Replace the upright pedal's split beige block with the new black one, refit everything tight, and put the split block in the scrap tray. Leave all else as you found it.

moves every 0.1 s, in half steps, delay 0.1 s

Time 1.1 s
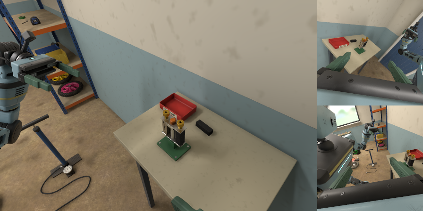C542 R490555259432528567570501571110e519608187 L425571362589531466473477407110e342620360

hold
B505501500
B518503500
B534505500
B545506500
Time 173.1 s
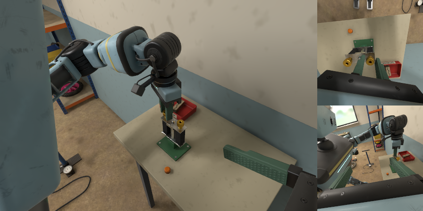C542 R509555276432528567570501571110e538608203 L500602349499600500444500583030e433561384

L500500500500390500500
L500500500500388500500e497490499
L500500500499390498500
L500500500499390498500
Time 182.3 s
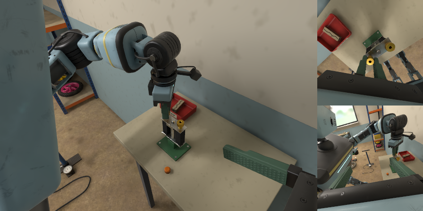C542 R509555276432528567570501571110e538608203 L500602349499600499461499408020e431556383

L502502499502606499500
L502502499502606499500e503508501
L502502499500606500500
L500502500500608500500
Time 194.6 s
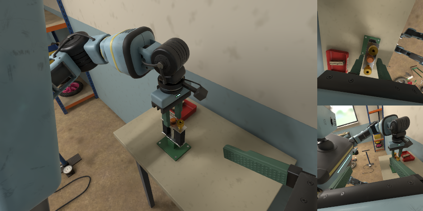C542 R509555276432528567570501571110e538608203 L505604344500600499424499435038e436556380

L499480498
L499460498500500500522e497472492
L494444499e495466492
L489444498503500493500
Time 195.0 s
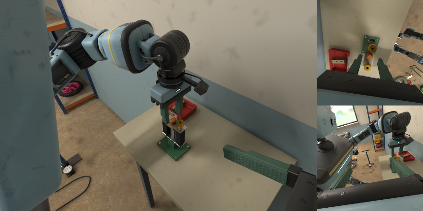C542 R509555276432528567570501571110e538608203 L504596343500600500424500435059e436551379

L485452495505500482500
L478456495508500471500
L471456492509500466500
L467456490511500465500
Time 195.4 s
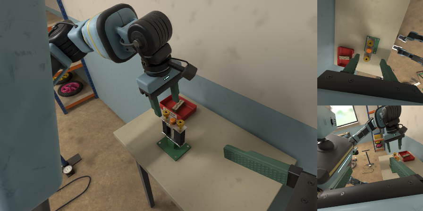C542 R509555276432528567570501571110e538608203 L500585342519598505426518435060e426547382

L465460489511500465500
L467468490508500469500
L471480492507500474500
L480490494504500483500
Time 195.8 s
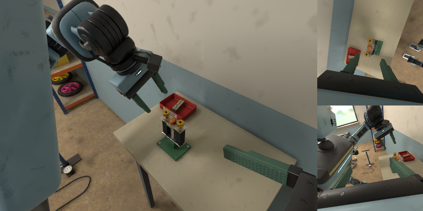C542 R509555276432528567570501571110e538608203 L493578340542590512433539437060e415545386

L491496496
hold
L500500500500500500500
L500500500
hold
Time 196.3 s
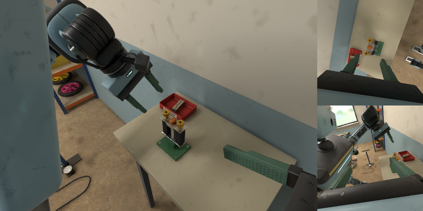C542 R509555276432528567570501571110e538608203 L491578340545589512434542437060e413545387

hold
hold
hold
hold
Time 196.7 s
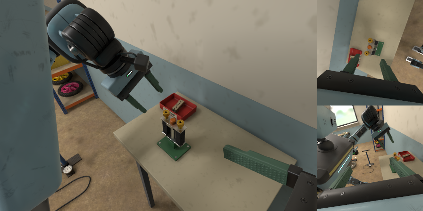C542 R509555276432528567570501571110e538608203 L491578340545589512434542437060e413545387

hold
hold
hold
hold
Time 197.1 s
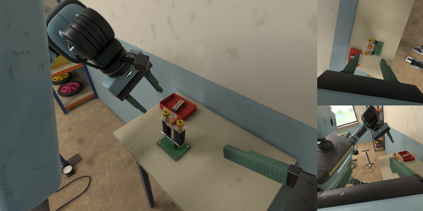C542 R509555276432528567570501571110e538608203 L491578340545589512434542437060e413545387

done
